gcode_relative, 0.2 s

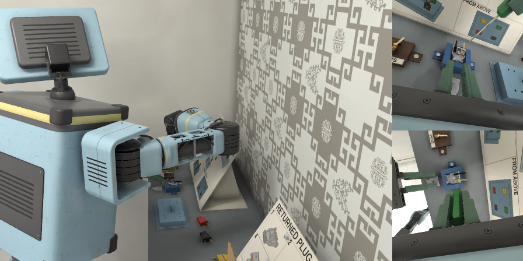R 499 -64 149, 22 18 -96, 67 -74 2, 18. L 488 15 50, 52 -74 -44, -77 -62 14, 16. Base. Camera -632 -897 812, 79 51 -35, 55 -84 1

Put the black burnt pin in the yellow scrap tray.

T1 G91 G1 X0.0 Y0.0 Z0.0 A0.0 B0.0 C0.0 S0.0
T2 G91 G1 X23.8 Y-19.7 Z11.3 A-2.3 B8.1 C-1.5 S9.0
